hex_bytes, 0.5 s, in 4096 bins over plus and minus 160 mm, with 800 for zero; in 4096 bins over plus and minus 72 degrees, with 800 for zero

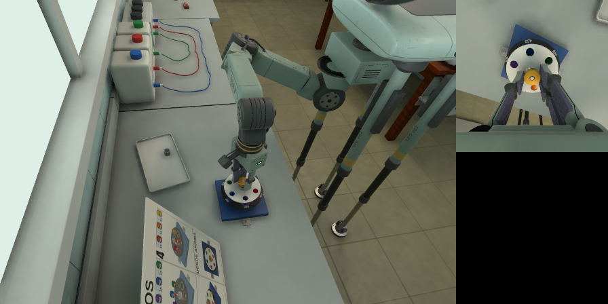R 81 624 452, 0 100 0, -56 0 83, 28. Base. Camera 1541, 4 75 66, 100 -6 0

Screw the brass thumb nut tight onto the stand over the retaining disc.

7F8802803800802E20CFC800800800
